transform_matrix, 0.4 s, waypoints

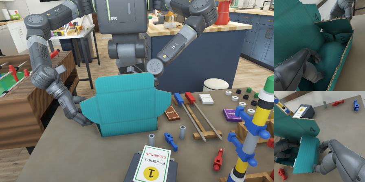R 544 -54 67, -46 68 -57, 86 17 -49, 50, tips 15 14 124, 24 79 125, 6 79 125, -10 40 66, -21 39 60. L 517 113 17, -4 -15 -99, -94 35 -1, 35, tips 15 -23 124, 23 -74 125, 6 -73 124, -10 -40 65, -21 -39 59. Base. Camera 1056 201 450, -87 -12 -48, -11 99 -5
right matrix: 0.239 0.855 -0.460 0.544 0.711 0.168 0.682 -0.054 0.661 -0.490 -0.568 0.067; gripper: 0.050; thumb: 0.015 0.014 0.124; index: 0.024 0.079 0.125; middle: 0.006 0.079 0.125; ring: -0.010 0.040 0.066; little: -0.021 0.039 0.060
left matrix: -0.344 -0.938 -0.042 0.517 -0.926 0.346 -0.148 0.113 0.153 -0.012 -0.988 0.017; gripper: 0.035; thumb: 0.015 -0.023 0.124; index: 0.023 -0.074 0.125; middle: 0.006 -0.073 0.124; ring: -0.010 -0.040 0.065; little: -0.021 -0.039 0.059
base: 0.000 0.000 0.000

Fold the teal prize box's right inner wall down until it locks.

right matrix: 0.523 0.699 -0.487 0.546 0.636 0.060 0.769 -0.044 0.567 -0.713 -0.413 0.075; thumb: 0.015 0.014 0.125; index: 0.025 0.079 0.125; middle: 0.006 0.079 0.126; little: -0.021 0.039 0.059
left matrix: -0.342 -0.938 -0.052 0.513 -0.926 0.346 -0.150 0.113 0.159 -0.003 -0.987 0.007; gripper: 0.039; thumb: 0.015 -0.020 0.124; index: 0.023 -0.073 0.125; middle: 0.007 -0.075 0.125; ring: -0.010 -0.041 0.064
